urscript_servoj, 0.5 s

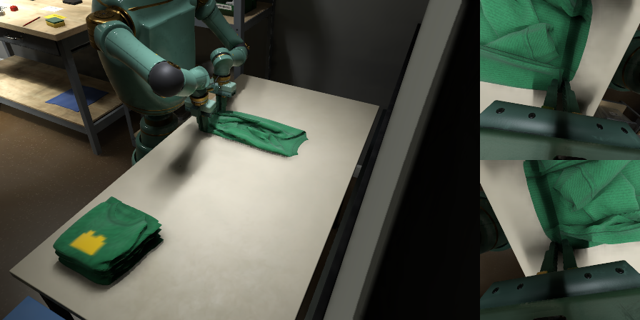R joints 91 23 -123 128 -141 73 3, 285 -71 16, 0 9 -100, 100 0 0, 11. L joints 37 28 -68 129 88 -131 39, 283 74 17, 1 -8 -100, -100 -1 -1, 11. Torso joints 319. Base. Camera 920 -1003 763, -35 69 -63, 89 46 1
servoj([1.5903, 0.3981, -2.1421, 2.2326, -2.4648, 1.2807, 0.0551]) # right
rq_move(229) # right
servoj([0.6467, 0.4909, -1.1929, 2.2477, 1.5316, -2.2879, 0.6845]) # left
rq_move(230) # left
set_torso([0.319])
set_base([0.000, 0.000, 0.0000])

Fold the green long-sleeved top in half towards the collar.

servoj([1.5905, 0.3975, -2.1406, 2.2037, -2.4376, 1.2696, 0.0268]) # right
rq_move(239) # right
servoj([0.6523, 0.4856, -1.1877, 2.2260, 1.5282, -2.2821, 0.6664]) # left
rq_move(251) # left
set_base([0.000, 0.000, 0.0002])
